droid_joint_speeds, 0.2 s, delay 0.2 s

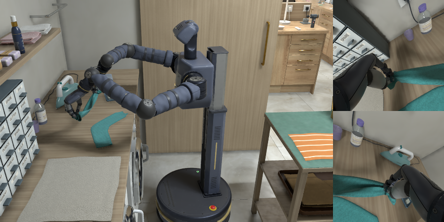R joints 104 10 -90 80 67 -107 105, 600 -38 1057, 1 0 -100, 74 -67 1, 0, tips 15 42 124, 21 50 125, 5 51 125, -12 47 122, -27 49 109. L joints 86 35 -64 77 55 -85 41, 690 228 1056, 1 1 -100, -100 -9 -1, 0, tips 16 -36 125, 22 -50 126, 8 -50 125, -12 -47 122, -28 -49 110. Torso joints 640. Base. Camera 468 1675 1774, -15 -88 -45, -99 17 -1

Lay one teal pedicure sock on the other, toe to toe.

[-0.18, 0.04, -0.20, 0.26, -0.07, 0.15, 0.32, 1.00, 0.000, 0.000, 0.000, 0.000, 0.000, 0.000, 0.000, 0.000, 0.000, 0.000, 0.000, 0.000, 0.000, 0.000, 0.000, -0.30, 0.18, -0.05, 0.30, -0.12, 0.19, 0.17, 1.00, 0.000, 0.000, 0.000, 0.000, 0.000, 0.000, 0.000, 0.000, 0.000, 0.000, 0.000, 0.000, 0.000, 0.000, 0.000, 0.003, 0.000, 0.000, 0.00]
